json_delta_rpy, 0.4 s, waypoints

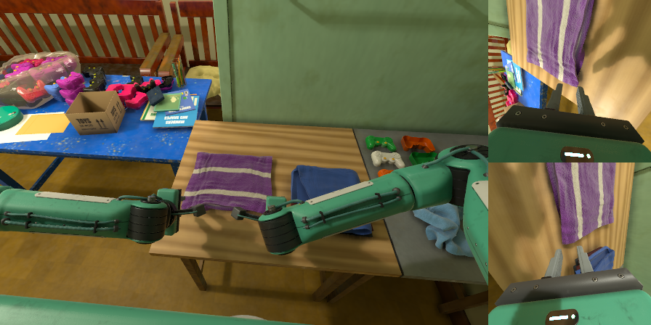R 466 -48 843, 62 -1 -78, 78 0 62, 30. L 468 223 844, 63 1 -77, -77 0 -63, 29. Base. Head 5 49. Camera 133 7 1438, 66 5 -75, 8 -100 0

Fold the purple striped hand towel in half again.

{"right": {"position": {"x": -7.4, "y": 10.9, "z": 15.6}, "rotation": {"roll": 0.3, "pitch": 6.0, "yaw": -9.7}, "grip": 0.33}, "left": {"position": {"x": 36.2, "y": -7.2, "z": 16.0}, "rotation": {"roll": -0.1, "pitch": 6.1, "yaw": -9.9}, "grip": 0.33}}
